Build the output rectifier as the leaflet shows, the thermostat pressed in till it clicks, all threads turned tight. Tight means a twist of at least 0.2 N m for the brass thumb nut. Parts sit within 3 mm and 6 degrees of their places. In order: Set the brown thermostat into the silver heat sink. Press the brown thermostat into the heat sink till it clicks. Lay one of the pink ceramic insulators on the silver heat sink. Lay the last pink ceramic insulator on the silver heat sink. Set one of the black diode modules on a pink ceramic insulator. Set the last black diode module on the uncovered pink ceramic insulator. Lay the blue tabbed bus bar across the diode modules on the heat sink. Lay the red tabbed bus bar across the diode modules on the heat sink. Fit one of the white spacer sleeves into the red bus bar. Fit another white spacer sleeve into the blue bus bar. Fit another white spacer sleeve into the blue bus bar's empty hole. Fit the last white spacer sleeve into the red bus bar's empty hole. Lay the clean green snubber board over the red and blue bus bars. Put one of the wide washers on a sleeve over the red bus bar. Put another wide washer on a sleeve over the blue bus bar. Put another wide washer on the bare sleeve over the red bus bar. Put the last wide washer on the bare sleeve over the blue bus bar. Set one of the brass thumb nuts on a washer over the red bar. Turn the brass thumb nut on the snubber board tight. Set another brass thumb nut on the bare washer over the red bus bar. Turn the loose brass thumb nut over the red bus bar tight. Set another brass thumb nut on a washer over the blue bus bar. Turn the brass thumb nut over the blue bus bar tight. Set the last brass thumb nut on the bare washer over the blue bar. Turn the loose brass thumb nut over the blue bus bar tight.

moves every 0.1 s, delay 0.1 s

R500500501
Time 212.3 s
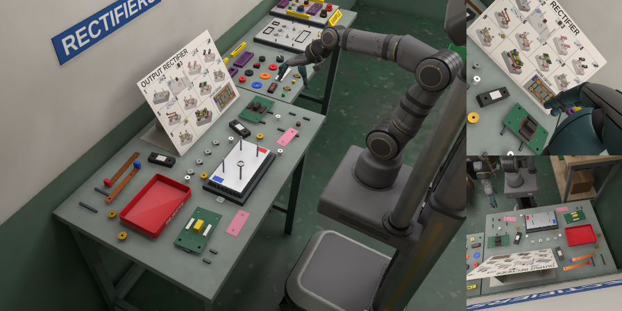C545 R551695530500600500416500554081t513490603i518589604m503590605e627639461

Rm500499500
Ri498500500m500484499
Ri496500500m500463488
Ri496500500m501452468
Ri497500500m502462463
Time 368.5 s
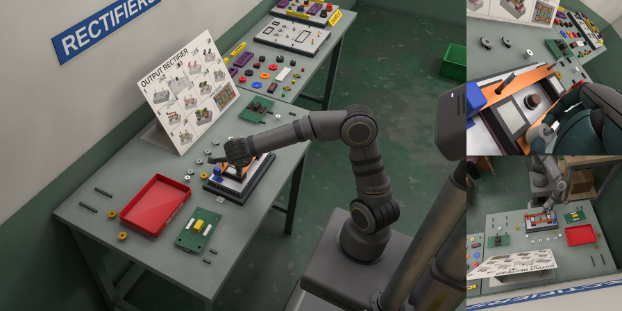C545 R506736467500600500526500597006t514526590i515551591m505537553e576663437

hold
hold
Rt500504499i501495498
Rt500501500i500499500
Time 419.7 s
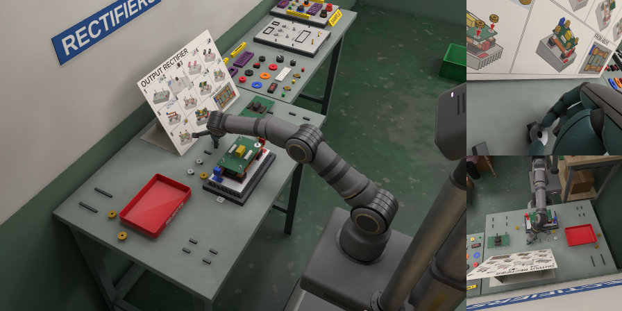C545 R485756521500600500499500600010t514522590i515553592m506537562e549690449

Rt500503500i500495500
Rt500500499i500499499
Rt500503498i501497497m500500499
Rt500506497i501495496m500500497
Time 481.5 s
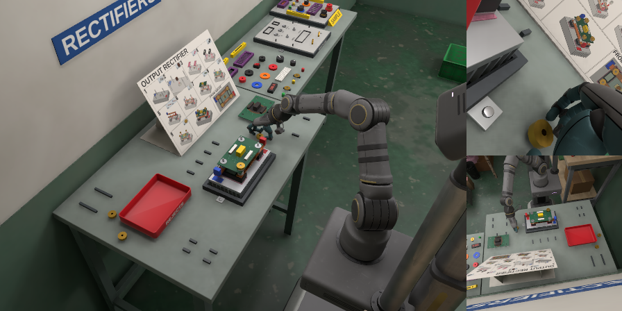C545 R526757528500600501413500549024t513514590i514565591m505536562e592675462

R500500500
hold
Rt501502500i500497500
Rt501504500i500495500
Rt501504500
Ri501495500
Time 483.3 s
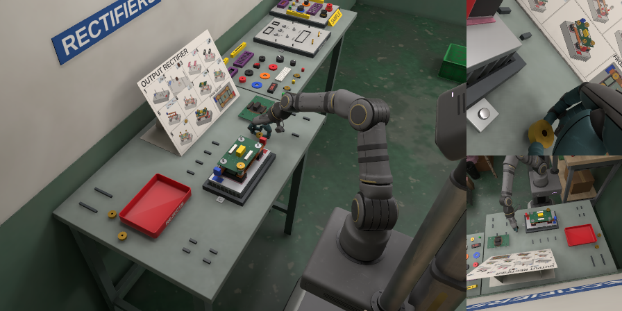C545 R525755529500600501411500546012t514521591i515555591m505537558e592675462

R473435498499459500500
R473438480500450500500
R478448464500445500500i501491497m500500498
R485463451500441500500
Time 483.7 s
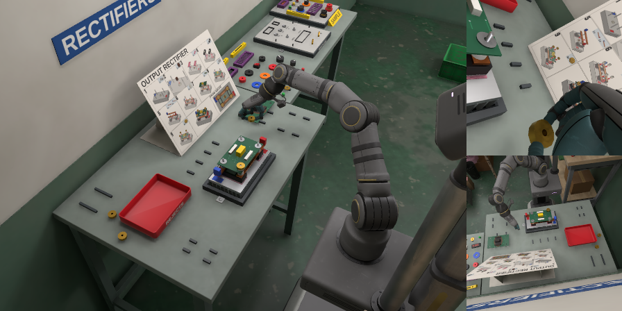C545 R516733527500600500400500495012t514521591i514555592m505537555e589682467

R492475445499439500500
R500487442499438500500
R507495443499439499500i502491496m500501499
R514501448499443499500
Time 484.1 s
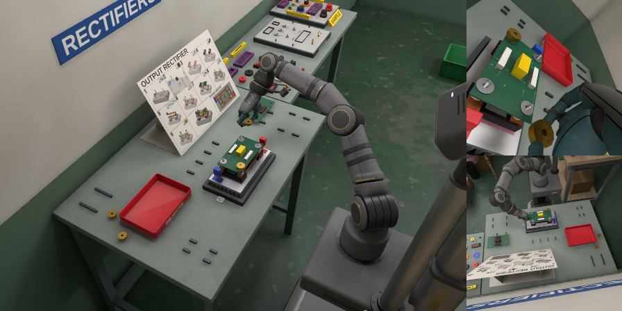C545 R513725509500600501428500431012t514521591i514555592m505537554e581687469

R517505457499450499500
R514505472499467499500
R508503486499483499500
hold
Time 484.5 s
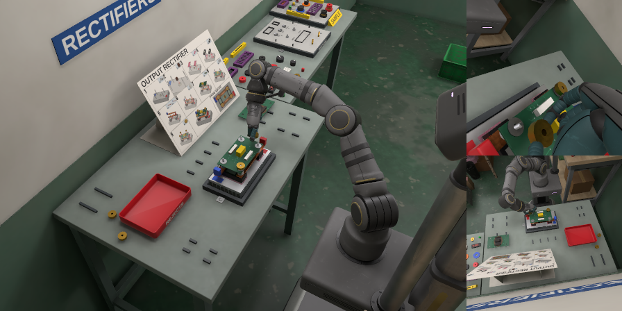C545 R518726496500600500471500404012t514521591i515555592m505538553e578686468

hold
hold
hold
R501502499
R502503497
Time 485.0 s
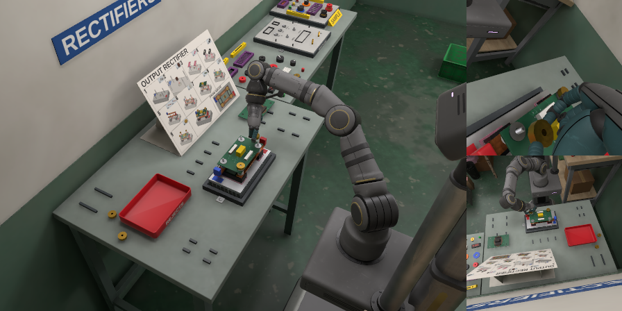C545 R518726495501600500475500403012t514521591i515555592m505538553e578686468

R503504496
R503504496
R504505496
R504505497
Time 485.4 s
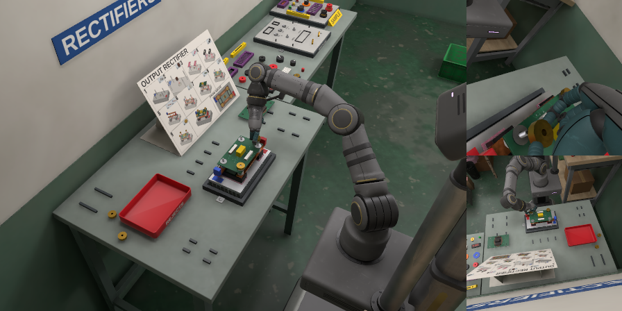C545 R519728493501600500475500403012t514521591i515555592m505538553e580685467

R503505497
R501505498
R501506499
R500506500
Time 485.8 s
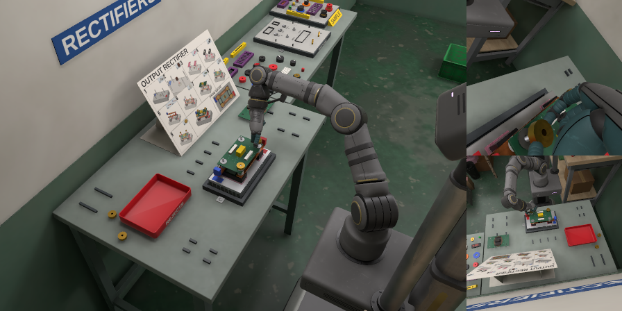C545 R520730492501600500475500403012t514521591i515555592m505538553e582683467

R500508500
R500508500
hold
hold
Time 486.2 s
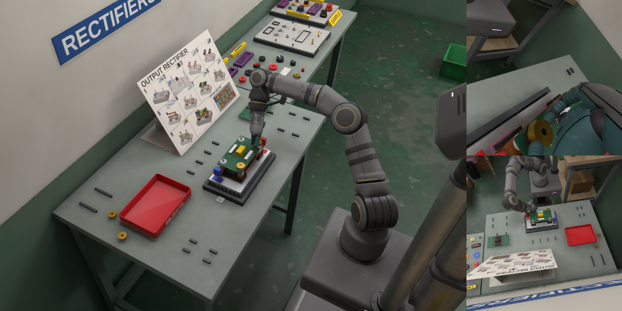C545 R520732492501600500475500403012t514522591i515554592m505538553e582684468

hold
R500501500499514500500t501508496i501491496
R500501501499529500500
R500501501499547500500e535473483
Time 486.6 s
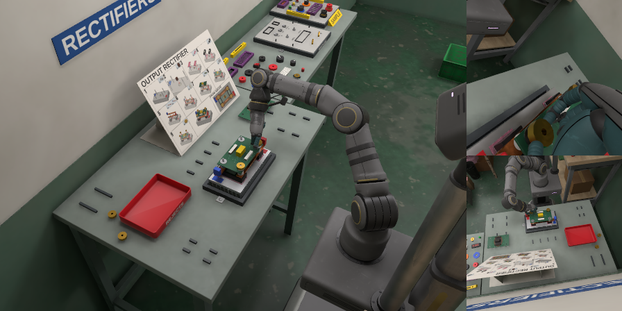C545 R520732492501600499468499405012t515522590i515554591m505538553e583683467

R500501501500559500500
R500500500501566500500
R500500500501569500500
R500501500501570499500
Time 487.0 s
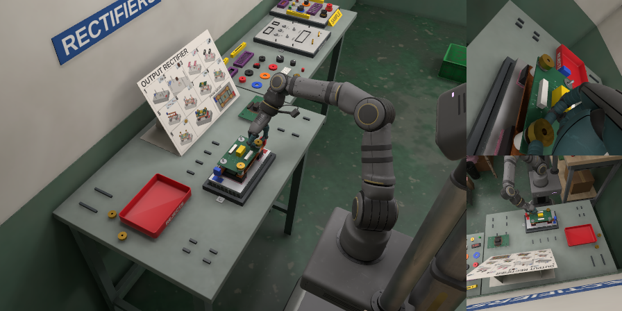C545 R520732493500600499416500446012t515522590i515554591m505538553e595672459

R501501500500570499500
R501501499500570499500
R501501499501568500500
R501501499501561500500
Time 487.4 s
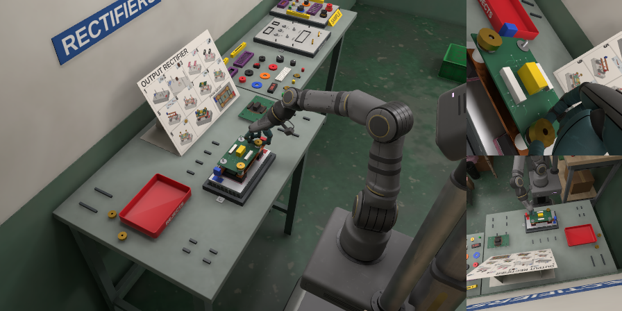C545 R521732493501600499403501526011t514523590i515554591m505538553e595659436

R500501499501552500500
R500501499500546500500
R499501499500544500500
R499501499501544500500
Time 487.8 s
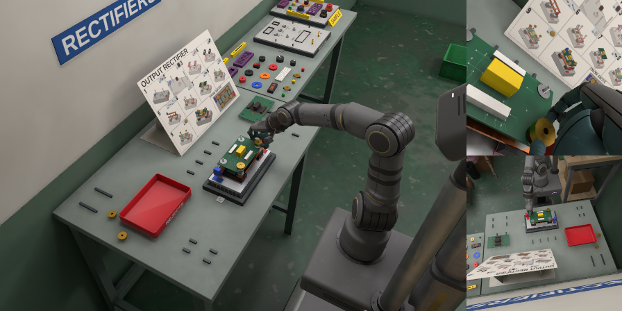C545 R522732493501600499432501573011t514523590i515555591m505538553e590657422

R499500499501545500500
R499500499501551499500
R499500499501559499500e489510544
R499500500502565499500
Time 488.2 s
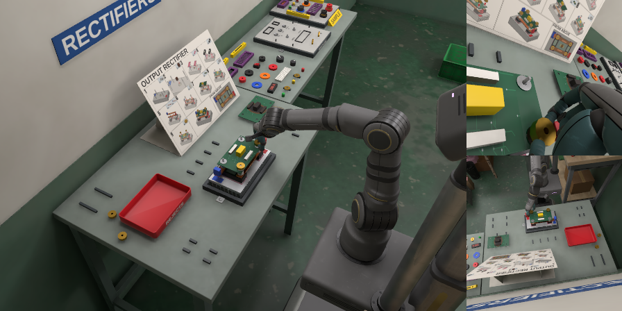C545 R522732493500600498487502599011t514523590i514555591m505538553e589657425

R499500500502568499500
R499500500501570499500
R499500499501570499500e457535543
R499500499500570500500
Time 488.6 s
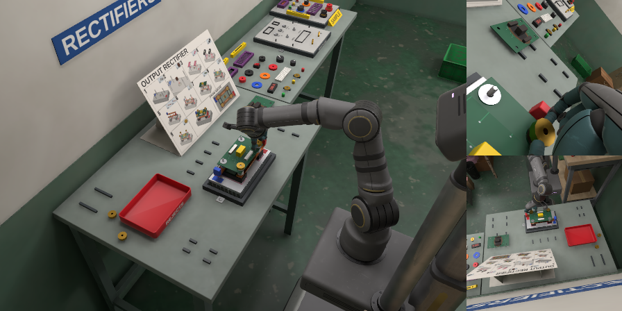C545 R522732492499600499554501584011t514523590i515555591m505538553e581664442

R499501499499570501500
R499501499498569504500e466528513
R499501499498568507500e472519503
R499500500500552506500
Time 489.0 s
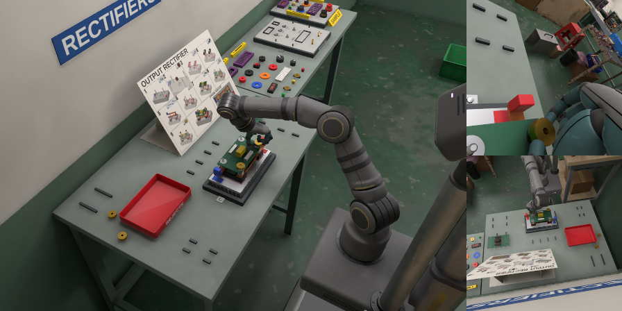C545 R521732492495600500600505508011t515523590i515555591m505538553e568675452

R499500500500531504500
hold
hold
hold
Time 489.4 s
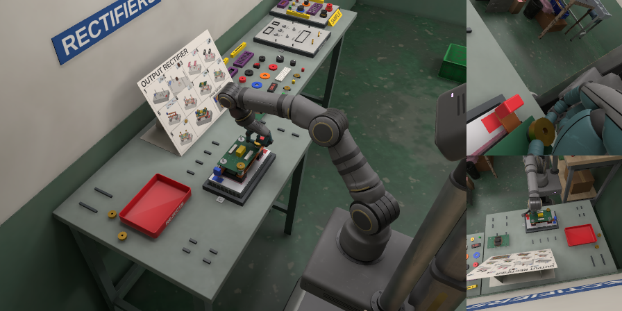C545 R521732492491600502595509472011t515523590i515555591m505538553e564678452

R500499500500498500500t500507498i501492498e498498496
R500499501500494500500t500503499i501496499e497496493
R500498501500483498500t500500499i500499500
R501497501500470496500t500499500i500501500
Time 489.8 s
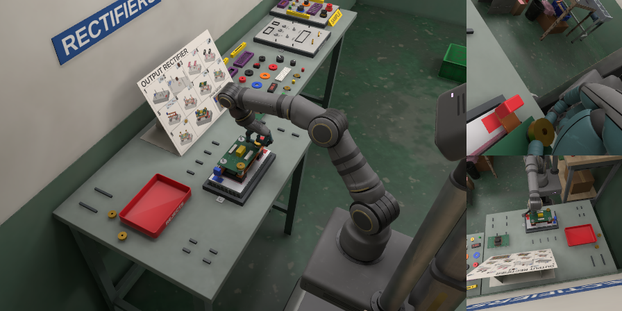C545 R521732492492600502596509474012t515522591i515555591m505538553e563677451

R501497501500453494500t500498500i500501500
R501496501501441493500t499498499i500502499
R501497501502433495500t499496500i500503499
R500498501502431497500t498495500i499505500m500499504
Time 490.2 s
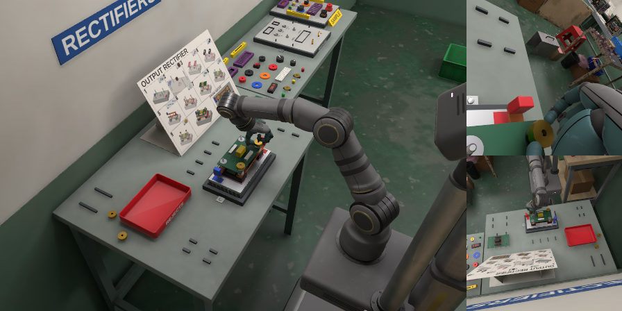C545 R521732492497600499598503520015t515520591i514557591m505538553e565673446

R501499501501430499500t499496500m500499506
R501499501500430500500t499499500m500499506
R501499501500430500500m500500505
R500500501500430500500t500501500m500500504
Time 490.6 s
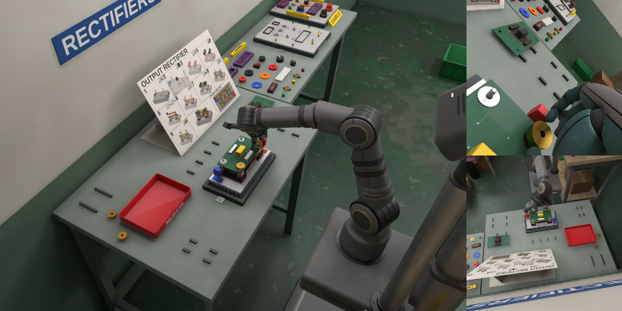C545 R522731493500600499542501591021t513516591i514562591m505536559e577662434

R499500501500435500500
R499500501500441500500
R499499501500447501500
R499499502500451501500
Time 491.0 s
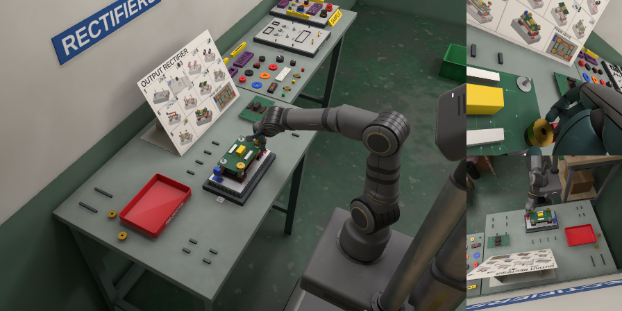C545 R522731492501600499468502595020t513517591i514562591m505536562e588657423

R499499503501454501500
R499499503501455500500
R499500502501452500500
R498499501500449501500
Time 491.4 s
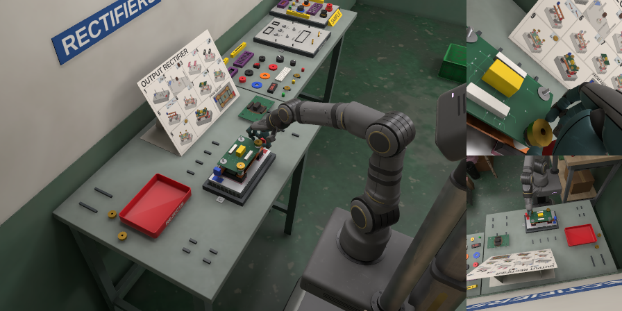C545 R522731493501600499424501565020t513517591i514562591m505536562e590657422

R497499501500443501500
R497499501500437501500e494512545
R497500500500432501500
R499500500499430501500
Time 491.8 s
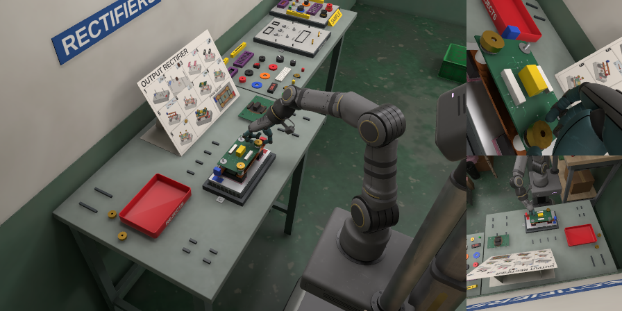C545 R521731493502600500400502502020t513517591i514562591m505536562e589659432

R499499499499429501500
R500500499500429500500
R500500499500430500500
R500501499502430499500
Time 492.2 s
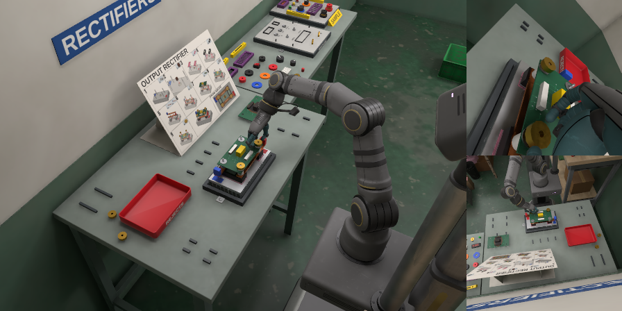C545 R520731493500600501432501427020t513517591i514562591m505536562e584668451

R501501499504431498500
R501501499508431499500
R501501498509431500500
R501501498507430501500
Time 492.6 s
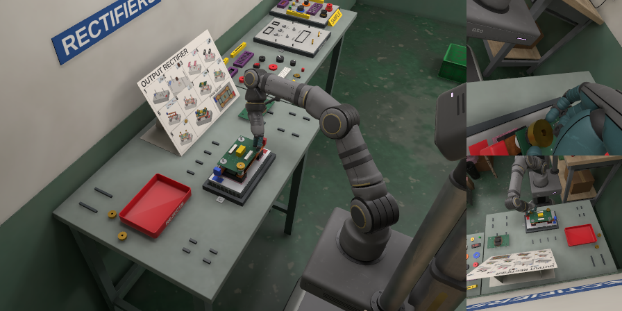C545 R521732493499600505497505400020t513517591i514562591m505536562e573680461

R500500499504442501500
R500500500502465500500
R500499500501485500500
hold
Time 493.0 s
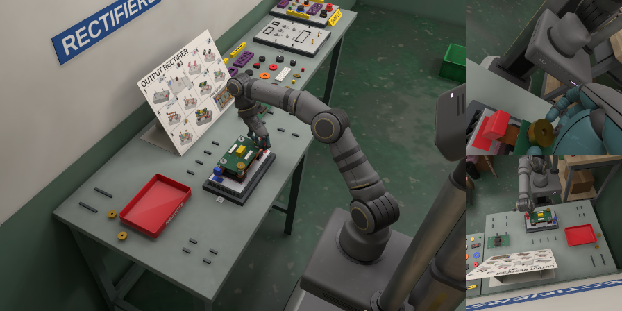C545 R521732492493599509563511423020t513517591i514562591m505536562e567682459

hold
hold
R500500500t501505500i501495501
R500500500500501500500
R500500500500502500500
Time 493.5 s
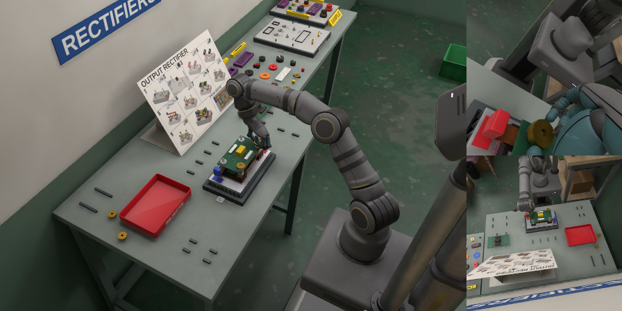C545 R521732492492599509564512424019t514517591i514562591m505536562e567682459

R500500500500504500500i500495500
R500500500500512500500t499497500i500494500
R500500500500523500500
R499500500498541499500t500501499i501498499
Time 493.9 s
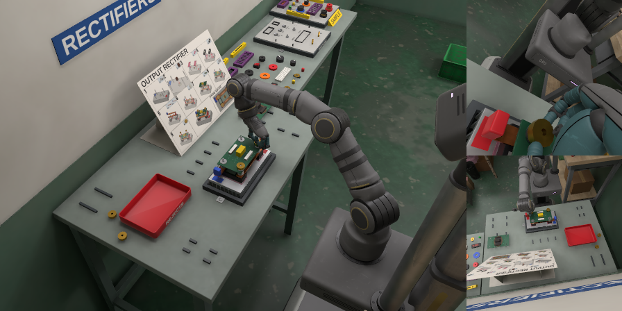C545 R521732492493599509560511421014t514520591i514556592m505536562e567682459

R499500501495557498500t501506498i501495497m500500498
R499500502492568499500t501510497i502492495m500500497
R499499502491572500500
R500499502493573502500t501509497i501490496m500500497
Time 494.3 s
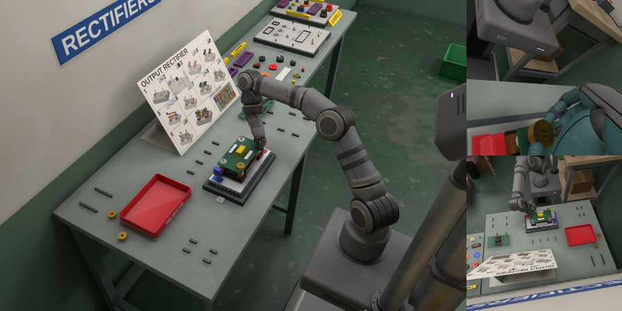C545 R521732492500600507507507401012t514521590i515554591m505536560e572680461

R500499501495573502500m500500497
R500499501498574502500
R500499501499574501500i502490495m500500497
R501499501500574501500
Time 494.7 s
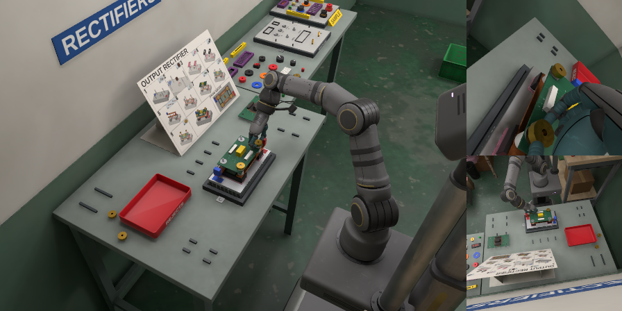C545 R521732493501600500429501430011t514522590i514554592m505537557e584669453

R501499500500573500500
R501500500500570500500m500500498
R501500500500567500500
R501500500501560500500
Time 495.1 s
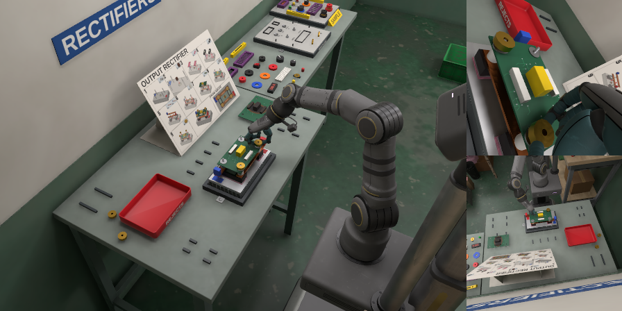C545 R521732493501600499400501509011t514522590i515554592m505537555e589659434

R501500499501552500500
R500499499501546500500m500501499
R500499499501544500500
R500499499501544500500
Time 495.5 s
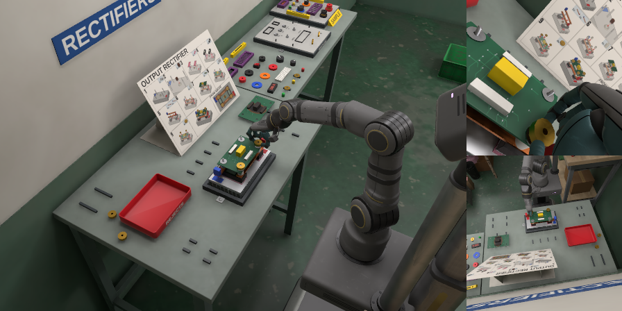C545 R521732493501600498427502569011t514523590i515555592m505537553e590657423

R500499499502545500500
R500499499502547500500
R500499499502556499500
R500499499501564499500
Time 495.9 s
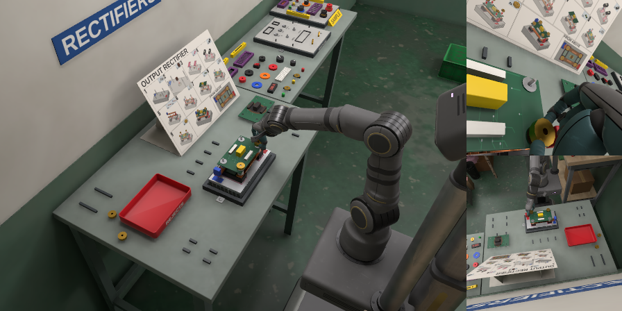C545 R522732493500600498466502594011t514523590i515555592m505538553e589657423

R500499499501571499500
R500499499501573499500
R499499499501574498500
R499499499500574499500e456534540
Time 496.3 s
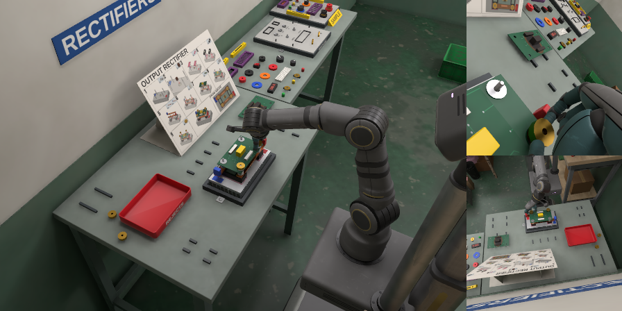C545 R522732492498600498539502592011t514523590i515555592m505538553e578661434

R499500499499573501500
R500500499499573504500
R500500499499573506500
R500500499500567507500e485519513
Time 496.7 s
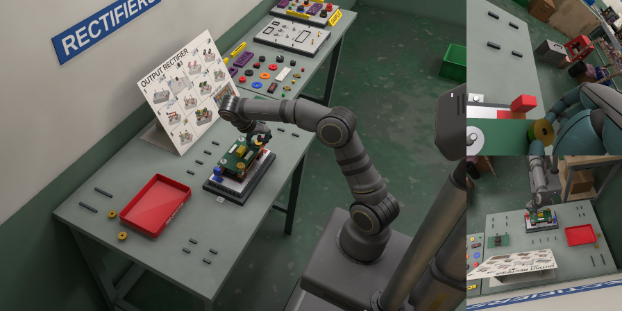C545 R521732492496600500598504518011t514523590i515555592m505538553e565672446

R500499500501546506500
R500499500501523503500
R500499500
hold
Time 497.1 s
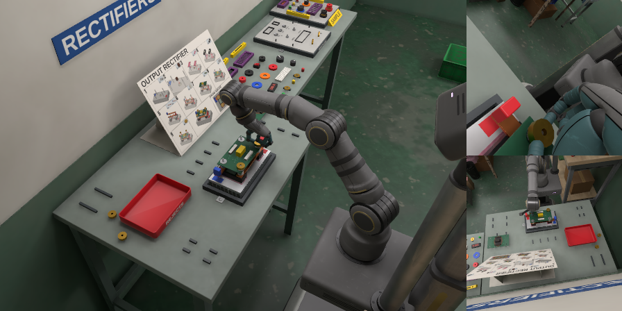C545 R521732492490599505590511459011t514522591i515554591m505538553e562677450

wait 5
R501498500500498500500t500505498i501493498
R501498500500495500500t500502499i500498499
R501497500499483498500t500499500i500501500
R501497501499470496500t500499500
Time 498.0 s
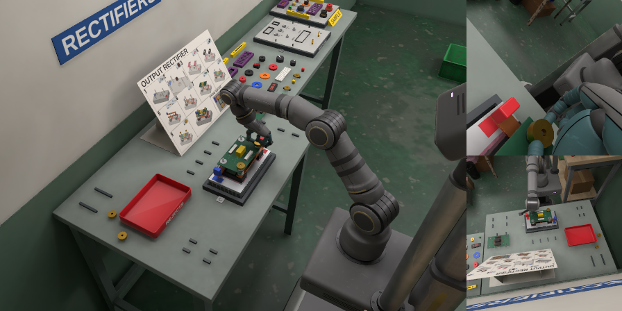C545 R521732492490599505591511460012t514522591i515555592m505538553e562677449

R501497501499453494500t499498499i500502499
R501497501500440492500t499497499
R501497500501432493500t498494499i499506499m500500502
R501498501502428495500i499506500m500500505
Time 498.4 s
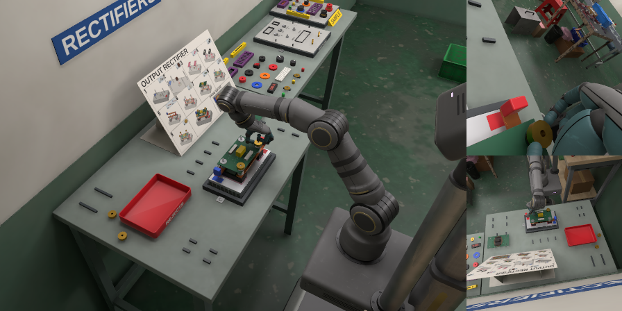C545 R521731492494600500600506496015t515520591i514557592m505538553e562674445

R501499501501428498500t499498500i499504500m500498506
R501499501501428499500t500501500m500499506
R500499501500428500500m500500505
R500500501500428500500
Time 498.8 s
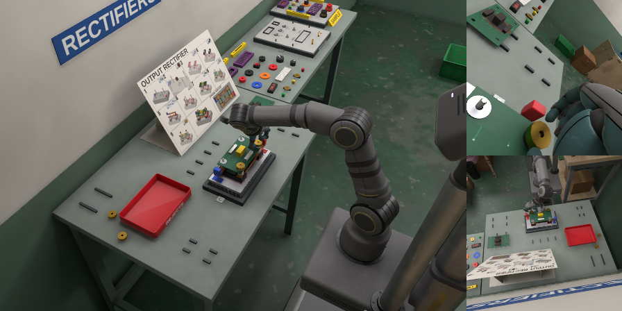C545 R522731493500600500562501579021t513516590i514562591m505536558e574663434

R500500501500431500500
R500500501500435500500m500500501
R499500501500442501500
R499499502500449501500
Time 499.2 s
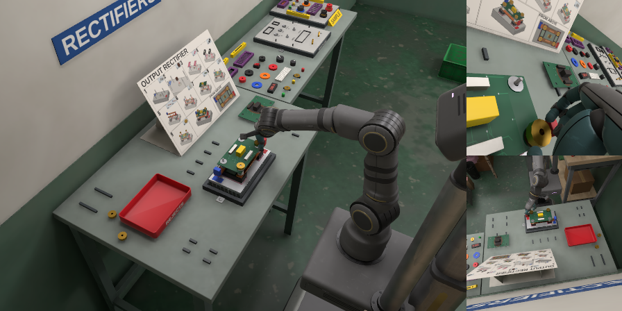C545 R522731492501600499484501599021t513517590i514562591m505537562e587657423

R499499502501454501500
R499499502501455501500
R499500502501455500500
R498499502500453501500
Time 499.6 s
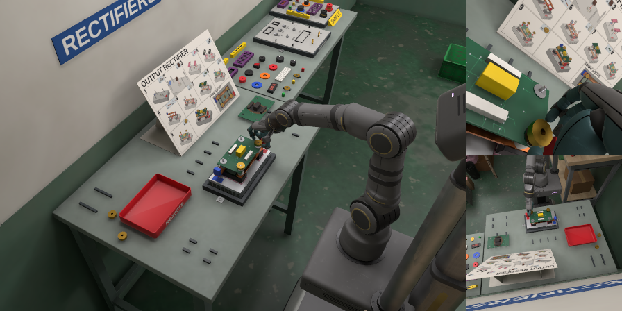C545 R522731493501600499432501574020t513517590i514562591m505537562e591657421

R497499501500450501500
R497499501500442501500
R497499500500434501500
R498499500500429501500e484519552
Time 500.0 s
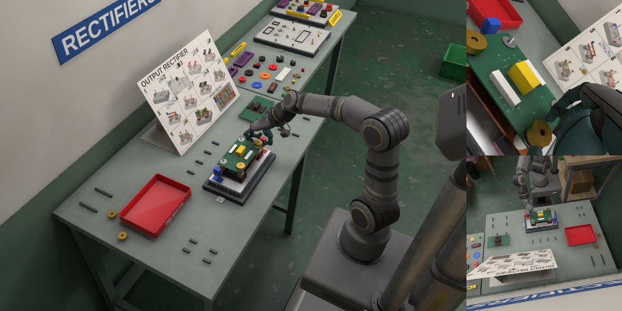C545 R521731493501600500403501524020t513517590i514562591m505537562e588658429

R499500500500428501500
R500500499500428501500
R500500499500428500500
R500500499501428499500
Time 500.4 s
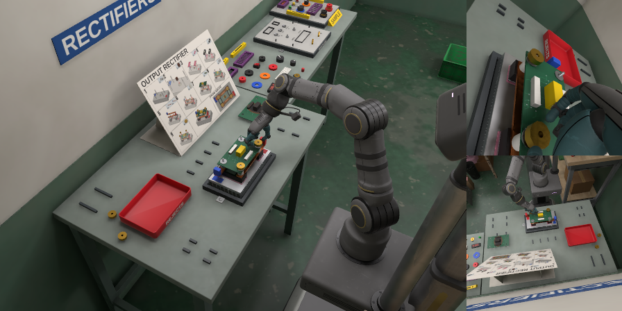C545 R521731493500600501417501444020t513517590i514562591m505537562e582665446

R500501499503428498500
R501501499507428498500
R501501498509429499500
R501501498508429501500
